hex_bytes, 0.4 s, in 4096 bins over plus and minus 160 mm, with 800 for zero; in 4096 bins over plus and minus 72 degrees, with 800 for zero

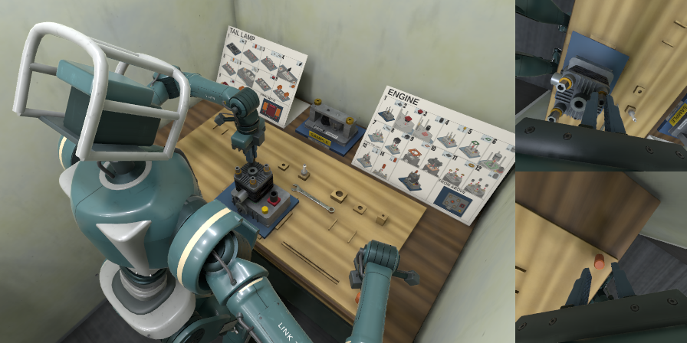R 212 865 300, 0 100 0, 4 0 -100, 35. L -70 745 683, 0 100 0, 52 0 85, 12. Base. Camera 947, -5 77 64, 100 7 0

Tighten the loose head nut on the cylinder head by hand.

800800800800800800AF87FD7FB8017FE80E612C17800800800
